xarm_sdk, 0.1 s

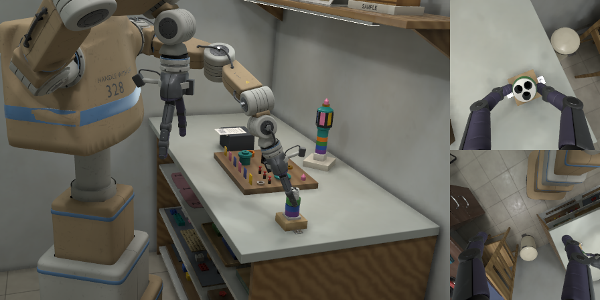R 313 -266 354, 0 0 -100, 0 100 0, 126, tips 0 -74 146, 0 74 147. L 565 106 86, 44 7 -90, 16 -99 0, 36, tips 0 26 146, 0 -27 146. Base. Camera 591 -1253 701, -16 93 -34, 98 18 5
right.set_servo_cartesian([312.7, -266.0, 353.6, 179.9, -0.2, 180.0])
right.set_gripper_position(850)
right.move_thumb(0.0, -74.4, 146.1)
right.move_index(0.0, 73.6, 146.7)
left.set_servo_cartesian([565.4, 105.9, 86.0, 179.9, -26.2, 9.5])
left.set_gripper_position(245)
left.move_thumb(0.0, 26.2, 145.7)
left.move_index(0.0, -26.8, 146.2)
base.move(0.0, 0.0, 0.0)

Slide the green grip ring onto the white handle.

right.set_servo_cartesian([312.7, -266.0, 353.7, 180.0, -0.1, 180.0])
left.set_servo_cartesian([565.4, 105.2, 83.8, 179.8, -26.3, 9.5])
left.set_gripper_position(144)
left.move_thumb(0.0, 19.8, 144.1)
left.move_index(0.0, -18.6, 144.2)
